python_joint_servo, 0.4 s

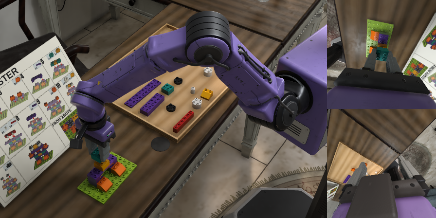R joints 135 30 46 60 91 118 -172, 594 -303 301, 0 0 -100, -52 -85 0, 94. L joints 162 28 -38 101 4 -57 -100, 379 564 109, 0 -1 -100, 97 23 0, 30. Torso joints 641. Camera -311 977 1069, 51 -49 -71, -69 -73 0
right.servo_j([2.348, 0.530, 0.802, 1.041, 1.582, 2.055, -2.999])
right.gripper.move(0.094)
left.servo_j([2.828, 0.481, -0.671, 1.760, 0.065, -0.989, -1.738])
left.gripper.move(0.030)
torso.move(0.641)

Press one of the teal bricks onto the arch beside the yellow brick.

right.servo_j([2.347, 0.529, 0.801, 1.040, 1.582, 2.055, -2.999])
left.servo_j([2.785, 0.534, -0.699, 1.693, 0.069, -0.977, -1.796])
left.gripper.move(0.001)
